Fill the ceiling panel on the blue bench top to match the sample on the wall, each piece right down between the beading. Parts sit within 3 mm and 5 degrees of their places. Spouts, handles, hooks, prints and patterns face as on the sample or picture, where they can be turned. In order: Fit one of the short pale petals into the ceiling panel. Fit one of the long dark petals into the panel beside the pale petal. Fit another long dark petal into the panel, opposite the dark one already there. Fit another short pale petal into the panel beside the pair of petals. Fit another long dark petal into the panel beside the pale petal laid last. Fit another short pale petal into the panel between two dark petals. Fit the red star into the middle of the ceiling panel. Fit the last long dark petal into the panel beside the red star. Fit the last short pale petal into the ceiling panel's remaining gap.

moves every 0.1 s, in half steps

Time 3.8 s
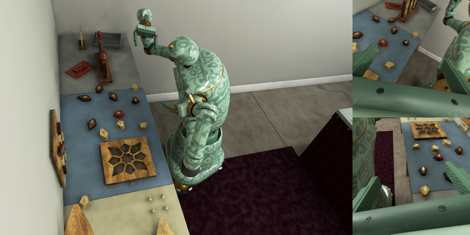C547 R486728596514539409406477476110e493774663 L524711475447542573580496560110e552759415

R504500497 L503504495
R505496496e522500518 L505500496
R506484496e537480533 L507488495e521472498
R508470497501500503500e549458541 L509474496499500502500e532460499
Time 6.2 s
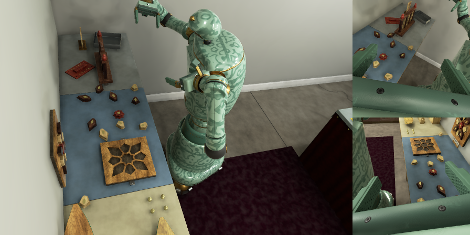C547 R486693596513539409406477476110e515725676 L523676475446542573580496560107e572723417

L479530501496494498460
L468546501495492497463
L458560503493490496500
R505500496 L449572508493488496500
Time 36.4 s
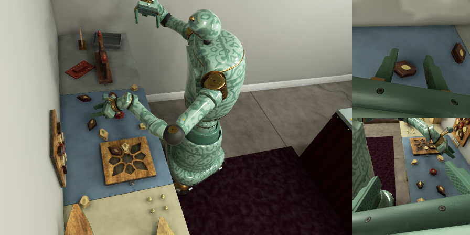C547 R486693596513539409406477476110e516725676 L429765494418556510510498599044e529729435

L508512493495500493500
L506506496497500496500
hold
hold
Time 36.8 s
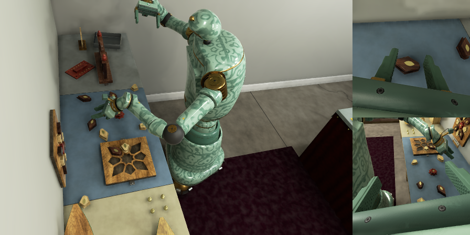C547 R486693596513539409406477476110e516725676 L430766493420559508510500599044e529728436

hold
hold
L495514497500500500540
L487530498500500500540
L483548498502500501531
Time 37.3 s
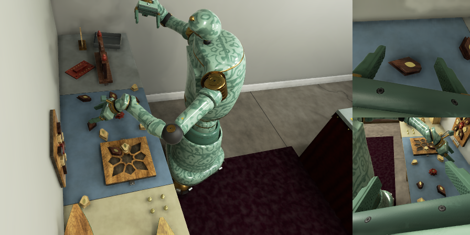C547 R486693596513539409406477476110e516725676 L428770493420559508510500599085e528730437

L482558500
L485556499499500502500
L489550499
L494538499
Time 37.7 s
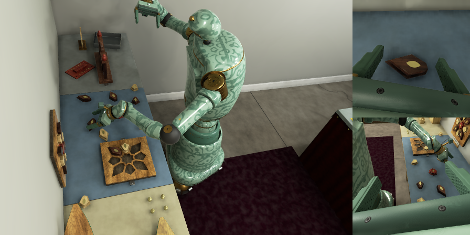C547 R486693596513539409406477476110e516725676 L424782493419559508510500599090e526735441

L499526497500500500492
L502516496
L501508498
L503504499
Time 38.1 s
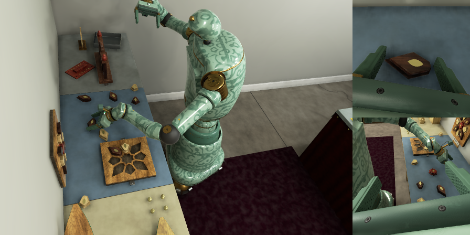C547 R486693596513539409406477476110e516725676 L424785493420559508510500599082e526737442

hold
hold
L501500498502500501460
L501500498502500501460
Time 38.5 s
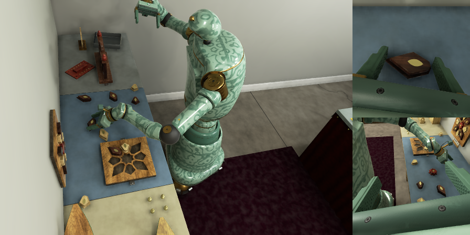C547 R486693596513539409406477476110e516725676 L424785493419559508510500599069e526737442

L504502497500500500460
L504502497500500500490
L503502499500500500490
L503502499500500500490
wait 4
L502486496
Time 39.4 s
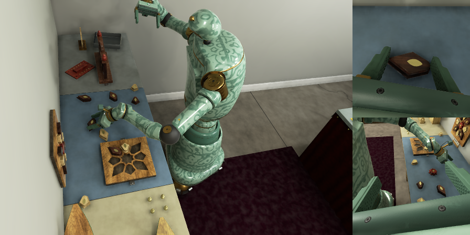C547 R486693596513539409406477476110e516725676 L424785493419559508510500599069e526737442

L505472496500498500500
L519460485500492500500
L534458468500484500500
L552462450500476500500
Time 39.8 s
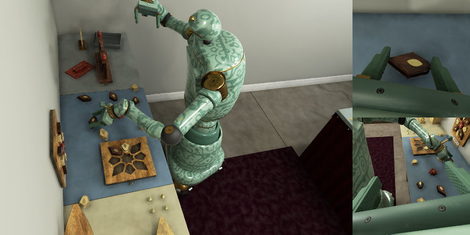C547 R486693596513539409406477476110e516725676 L427777490419559503504500600069e528734438

L566472437500468500500
L572482434500464500500
L573490432500464500500
L574492430500462500500
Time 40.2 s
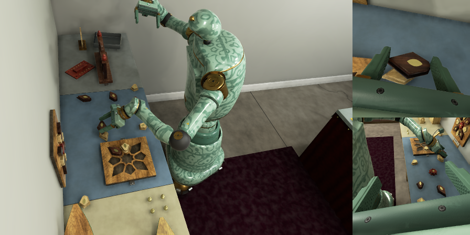C547 R486693596514539409406477476110e516725676 L440772478420559486483500599069e537733431

L576496431500462500500
L574496430500464500500
L576500431500464500500
L577502429500462500500
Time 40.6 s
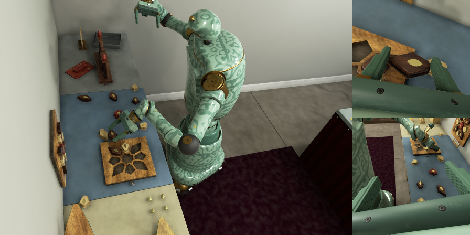C547 R486693596514539409406477476110e516725676 L456770464427559465457500590069e547732425

L577502429500462500500
L578506432500462500500
L579508430500462500500
L579510430498464499500
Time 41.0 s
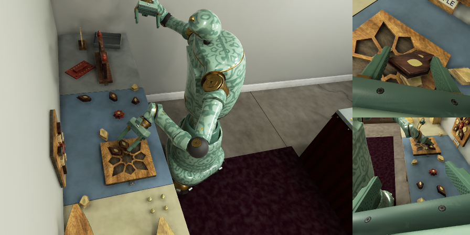C547 R486693596514539409406477476110e516725676 L474770448440558445432500573069e556730421

L578514432498464499500
L573516436500464500500
L566520442500468500500
L551528454501476498500
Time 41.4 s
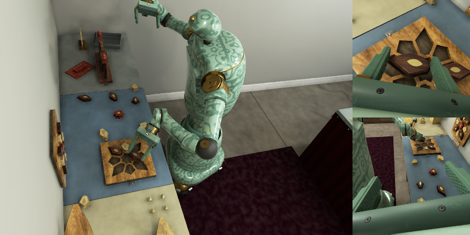C547 R486693596513539409406477476110e516725676 L489772436456558432416500555069e565727419

L533532470500484500500
L518528482500492500500
L506522492
hold
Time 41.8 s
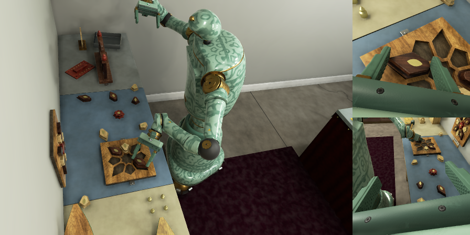C547 R486693596513539409406477476110e516725676 L493777432461558429412501548069e566728419

hold
L503504495
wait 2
L504506493
L505508491
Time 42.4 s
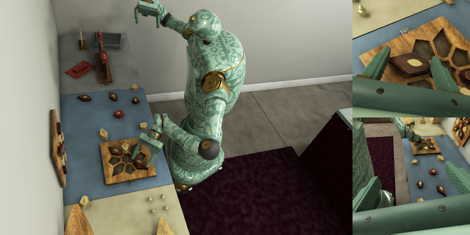C547 R486693596513539409406477476110e516725676 L493778432461558429413501548069e566728419

L504510493
L503510495502500501500
L503512495
L503514495
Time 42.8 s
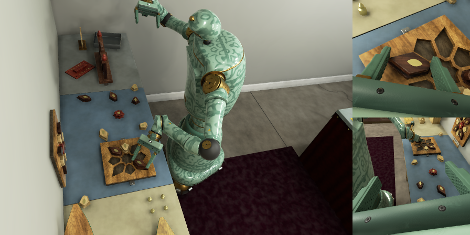C547 R486693596513539409406477476110e516725676 L493779431461559429412500548069e567728419

L502518496
L502520496e476514508
L503514495
hold
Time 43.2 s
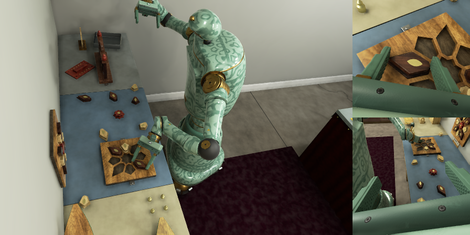C547 R486693596513539409406477476110e516725676 L493781431461558429413500549069e566728419

hold
L503510495500500500510
L503510495500500500509
hold
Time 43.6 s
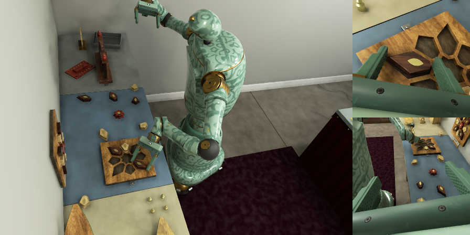C547 R486693596513539409406477476110e516725676 L493782431461558429413500549078e566729419

hold
L502498496
L502484496
L503468499
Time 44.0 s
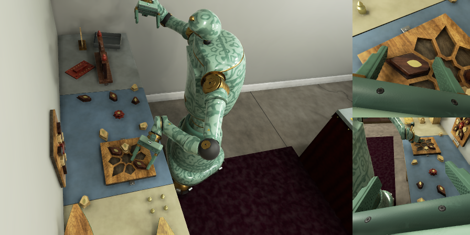C547 R486693596513539409406477476110e516725676 L493779431461558429413500549078e566728419

L503462520
L503464542502502501480
L501474564500504500500
L503486573
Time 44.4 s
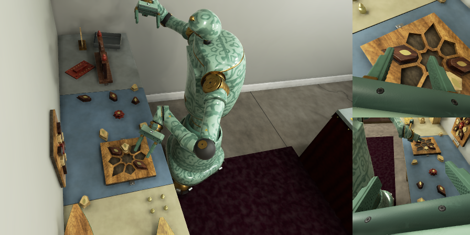C547 R486693596513539409406477476110e516725676 L494772443460559430413500550058e562730420

L501496559501502498500e431544534
L497504541501504498500e429504524
L499504529e418458516
L500504522e411436515
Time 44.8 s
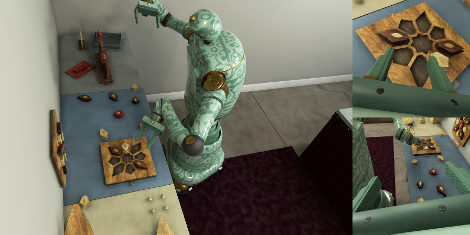C547 R486693596513540409406477476110e516725676 L494771454458559431415500552058e550730424

L501502521500500500500e417442522
L501502532502502501500e409442537
L501502564502504501500e371418567
L501502586503504499500e348400604
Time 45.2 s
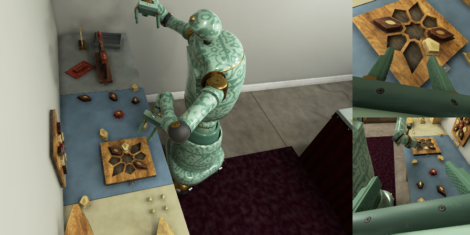C547 R486693596513540409406477476110e516725676 L494771464456559433416500554058e533717430

L500504592500504500500e353402634
L499510589500504500500e380428647
L499516585501504498500
L499520576503504499500
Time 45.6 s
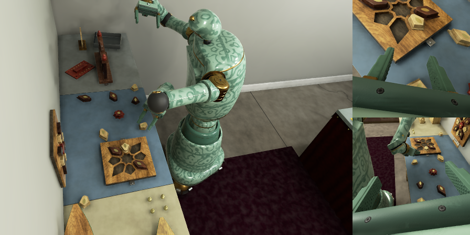C547 R486693596514540409406477476110e516725676 L493773486454560434418501558058e509702455

L499524560503504499500
L500526540
L499524520
L498518504
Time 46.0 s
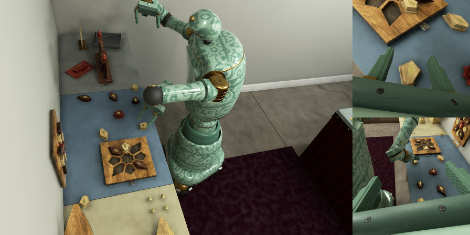C547 R486693596513540409406477476110e516725676 L493777494454560435419501559058e503705467

L501510498
hold
hold
hold
L498516499503504499500
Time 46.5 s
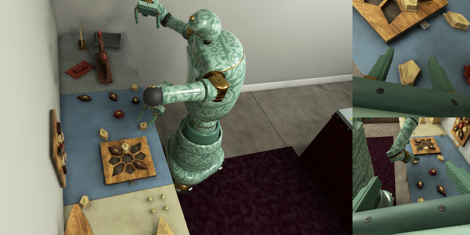C547 R486693596513539409406477476110e516725676 L493778494454560435419500559058e504706467

L495530502503508499500
L495532502501506498500
L498528499500504500493
L501520498500502500500
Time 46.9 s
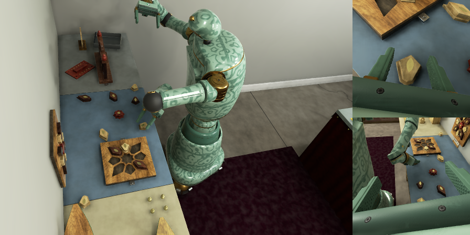C547 R486693596513539409406477476110e516725676 L491784494451562438421501562051e504713465

L501512498
hold
hold
L504502497500500500460
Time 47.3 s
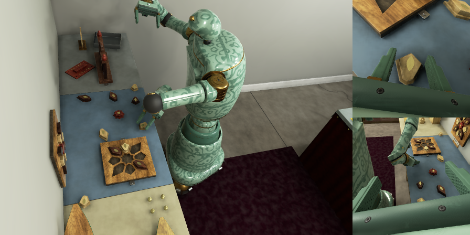C547 R486693596513539409406477476110e516725676 L491785495452562438422501562051e504714465

L504502497500500500460
L502502496500500500490
L502502496500500500490
L501502498500500500490
L503502499
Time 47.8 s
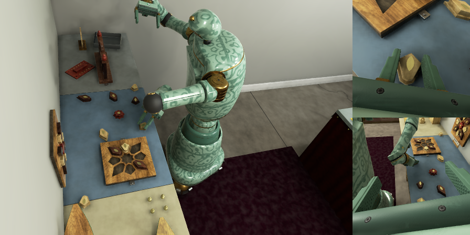C547 R486693596513539409406477476110e516725676 L491785494452562438421501562037e504714465

hold
hold
L502502496
hold
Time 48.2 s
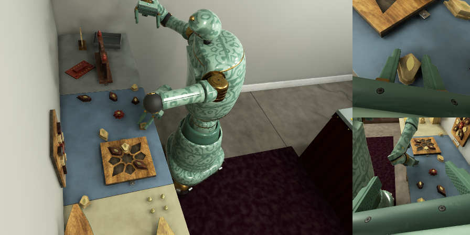C547 R486693596513539409406477476110e516725676 L491785495452562438421501562037e504714465

hold
L504488497
L502474496
L495462484502504501500
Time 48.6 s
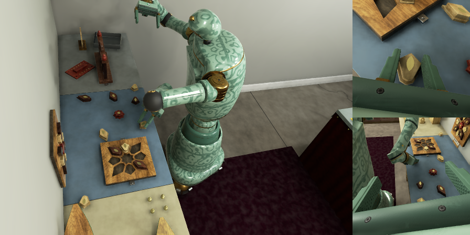C547 R486693596513539409406477476110e516725676 L491781494451562438422501562037e504711465

L485456468500510500500
L472462445500516500500e537488427
L463472427500522500500e564512398
L459480418500526500500
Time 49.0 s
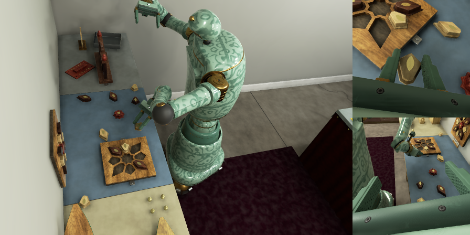C547 R486693596513539409406477476110e516725676 L484773482444563446431501572037e515709446

L459486414499526502500
L457490413498528504500
L454494414499530502500
L454498414501528503500
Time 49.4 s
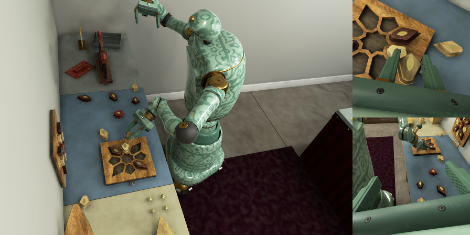C547 R486693596513539409406477476110e516725676 L474771464434561457446501584037e540712425

L457502413501528503500
L458508416502528501500
L457510417502528501500
L461514424502524501500
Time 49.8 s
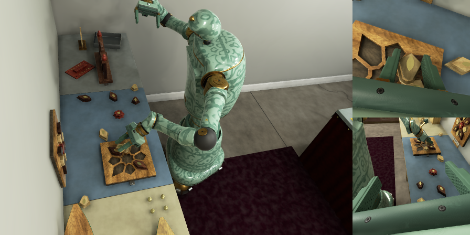C547 R486693596513539409406477476110e516725676 L464772446426561471464501593037e558711418

L467518433502522501500
L475526451501516503500e487494503
L486532470500510500500
L494528486500504500500
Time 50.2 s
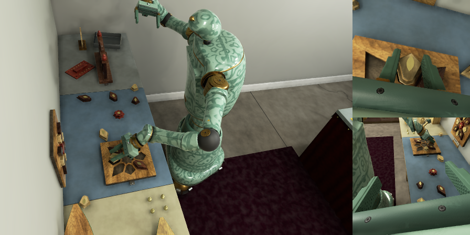C547 R486693596513539409406477476110e516725676 L459777437423561479474501597037e562711417

L500520496
L502512496
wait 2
L503502499
hold
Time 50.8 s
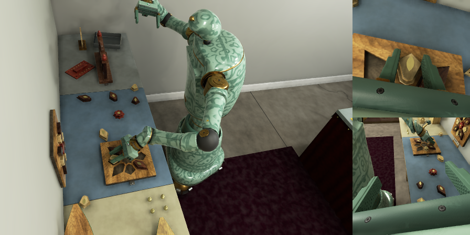C547 R486693596513539409406477476110e516725676 L459779437423561479474501597037e561711417

L501506498
L500510500
L500512500498500499500
L501514498
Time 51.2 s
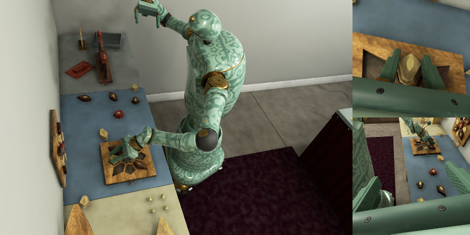C547 R486693596513539409406477476110e516725676 L459780437423561479474501597037e560712418

L502518496
L502518496
L501516498
hold
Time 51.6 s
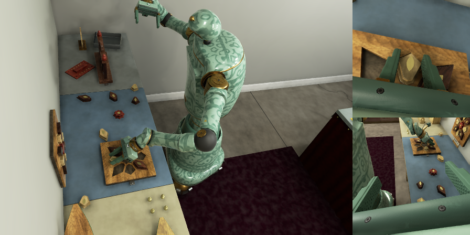C547 R486693596513539409406477476110e516725676 L459782437423560478474502597037e559713418

L503508499
hold
L503508499503500499510
L503508499503500499508
L501504498500500500500
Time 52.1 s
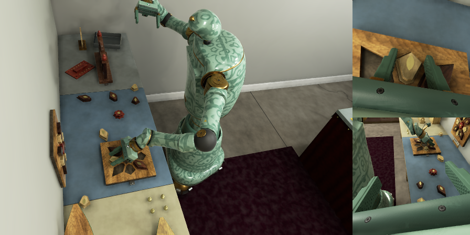C547 R486693596513539409406477476110e516725676 L459783437424561479474501597045e559713418

hold
L501498498
L502484496
L502468501
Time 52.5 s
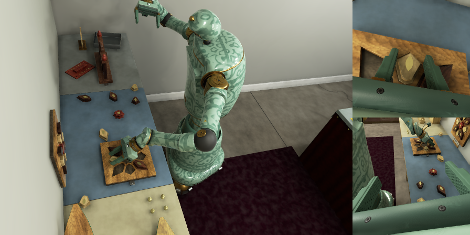C547 R486693596513539409406477476110e516725676 L459781437424561479474501597045e559712418

L491462522500504500500
L475466548500510500512
L464476569499516502500
L459484585499520502500
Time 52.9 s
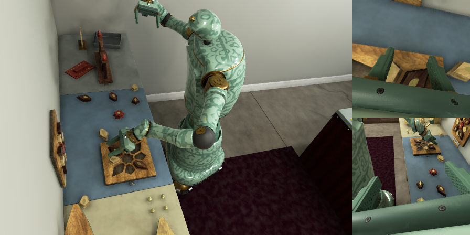C547 R486693596513539409406477476110e516725676 L454774447422560484481502598057e555710419

L456490590502520501500
L455492592502520501500e410488539
L456496590499520502500e410486544
L456496590499520502500
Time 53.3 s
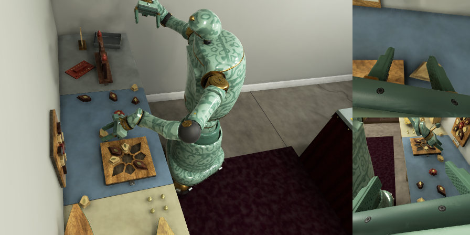C547 R486693596513539409406477476110e516725676 L444772468420560496496502600057e541708425

L455498592502520501500
L455498592502520501500
L458500591501520503500
L458502591501520503500
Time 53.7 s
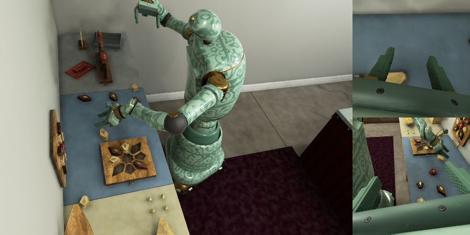C547 R486693596513540409406477476110e516725676 L434771488420559508511501599057e527708434

L456502590502520501500
L456502590502520501500
L458504591501520503500
L458506591501520503500
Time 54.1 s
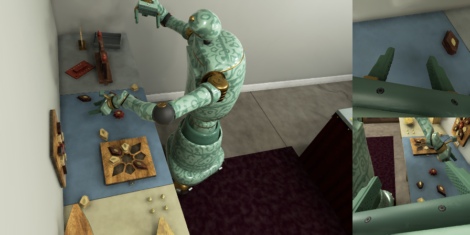C547 R486693596513540409406477476110e516725676 L424772509422559521526500597057e515709446

L456508590502520501500
L458510586502518501500
L462512579499516502500
L466516570499516502500
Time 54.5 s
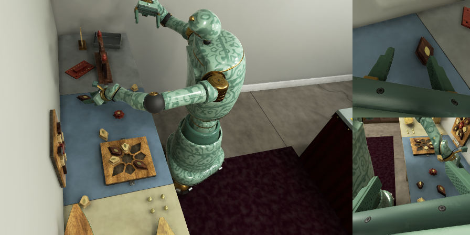C547 R486693596513540409406477476110e516725676 L414775529425559532539500592057e505710463

L474516556502514501500
L482518540502510501500
L491516522
L499514511
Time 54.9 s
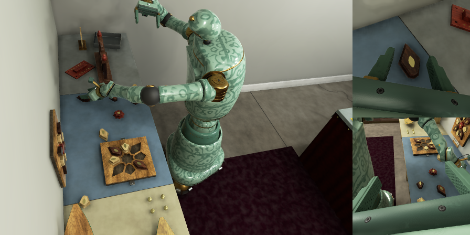C547 R486693596513540409406477476110e516725676 L409778539428558538546499589057e501712475

L504510502500500500500
hold
hold
hold
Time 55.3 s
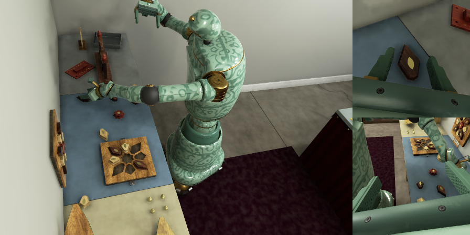C547 R486693596513539409406477476110e516725676 L408779539428558538546500589057e501712476

L506516501500502500500
L504530505
L504532505
L507528499500500500492
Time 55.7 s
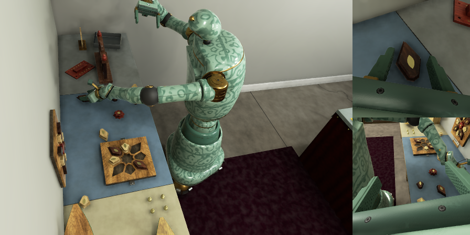C547 R486693596513539409406477476110e516725676 L408784541428558538547500588057e500716478

L508520497
L508514497
hold
hold
